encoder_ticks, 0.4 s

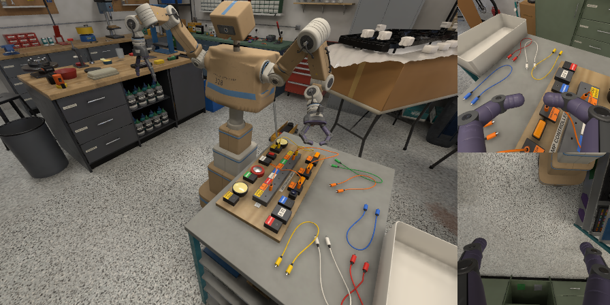R joints 147 10 -146 67 -84 64 32, 430 -291 1221, 2 0 -100, 0 100 0, 126, tips 0 -74 146, 0 74 147. L joints 150 30 102 141 69 -33 -147, 296 601 1077, 70 43 -57, 53 -85 0, 23, tips 0 20 130, 0 -19 131. Torso joints 525. Base. Camera 1050 724 1551, -64 -48 -60, -60 80 0
3725,2156,383,2806,1096,2780,2409,126,0,-74,146,0,74,147,3751,2385,3204,3652,2835,1676,370,23,0,20,130,0,-19,131,525,0,0,2048

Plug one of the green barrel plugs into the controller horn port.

3726,2158,385,2808,1096,2778,2409,126,0,-74,146,0,74,147,3785,2401,3115,3635,2845,1781,409,22,0,20,130,0,-20,131,525,0,0,2048
